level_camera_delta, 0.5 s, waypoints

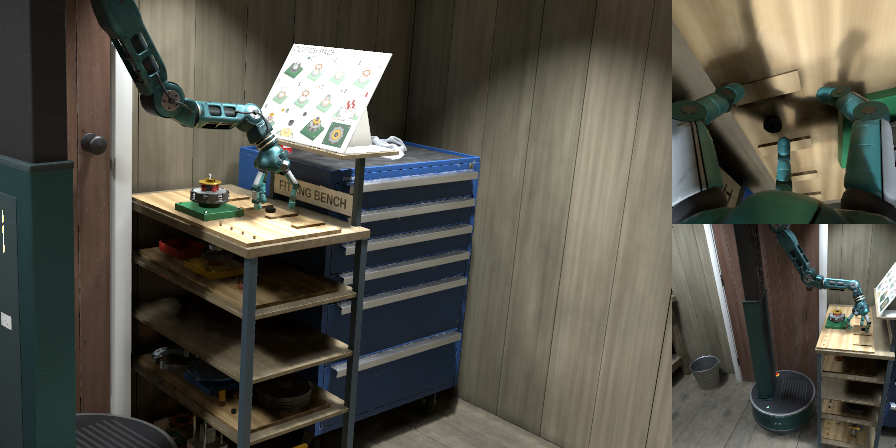R -153 505 2270, 0 100 -1, -100 0 6, 91, tips 0 -59 153, 44 26 153, -44 25 153. Base. Camera 1395, 1 24 97, 100 -6 0

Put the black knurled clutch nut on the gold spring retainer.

R497500523500486499465t500520500i486492500m514492500 B500500500
